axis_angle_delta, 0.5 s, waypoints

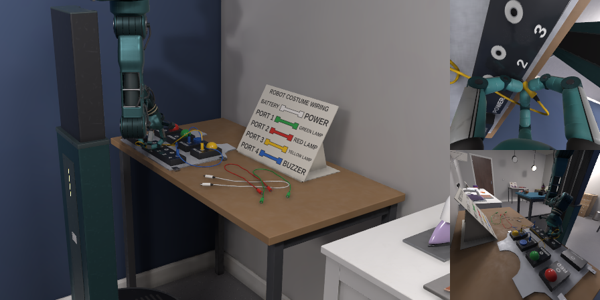R 210 176 31, -16 0 -99, -99 -1 16, 10, tips 0 -13 134, 13 7 136, -10 6 136. Base. Camera -754 -1921 825, 50 80 -33, 85 -53 0

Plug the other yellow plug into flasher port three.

position: 2.1 0.1 0.7; rotation: 0.01 -1.00 0.00 7.1; gripper: 0.0; thumb: 0.0 0.4 -0.2; index: -1.2 -0.7 -0.7; middle: 1.0 -0.5 -0.7
base: 0.0 0.0 0.0
